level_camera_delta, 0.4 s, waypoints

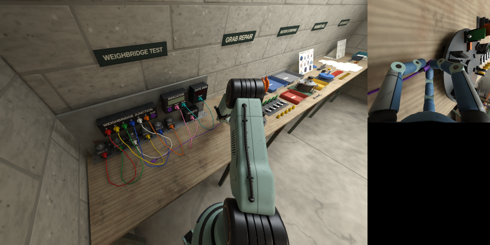R 325 663 736, 33 74 58, 94 -33 -12, 12, tips 0 -15 146, 9 6 144, -12 9 146. Base. Camera 1567, 0 69 72, 100 0 0

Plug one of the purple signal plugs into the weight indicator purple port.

R500497499500500500497t500502499i500500500m500495499
